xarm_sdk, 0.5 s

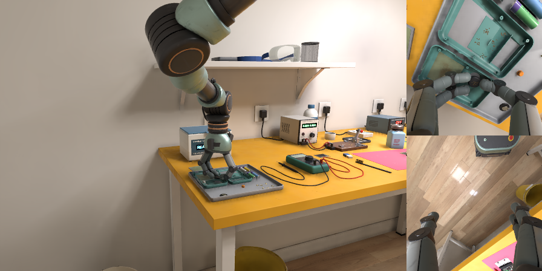R 544 -236 114, 0 0 -100, 0 100 0, 126, tips 0 -75 146, 12 74 147, -12 74 147. L 321 543 16, 0 0 -100, -24 -97 0, 14, tips 0 17 130, 12 -14 131, -12 -14 130. Camera -399 257 327, 89 41 -22, 42 -91 -1
right.set_servo_cartesian([544.2, -236.2, 113.9, -179.9, -0.1, -180.0])
right.set_gripper_position(850)
right.move_thumb(0.0, -74.9, 145.6)
right.move_index(11.5, 73.6, 146.7)
right.move_middle(-11.5, 73.6, 146.7)
left.set_servo_cartesian([321.0, 543.5, 16.1, -179.8, 0.0, -13.8])
left.set_gripper_position(95)
left.move_thumb(0.0, 17.3, 129.7)
left.move_index(11.5, -13.5, 130.8)
left.move_middle(-11.5, -14.3, 129.9)

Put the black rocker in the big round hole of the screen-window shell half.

right.set_servo_cartesian([544.3, -236.2, 114.0, -179.9, -0.1, -180.0])
left.set_servo_cartesian([320.8, 543.4, 11.9, -179.8, 0.0, -13.8])
left.set_gripper_position(0)
left.move_thumb(0.0, 13.4, 127.4)
left.move_index(11.5, -10.8, 129.6)
left.move_middle(-11.5, -11.7, 128.5)
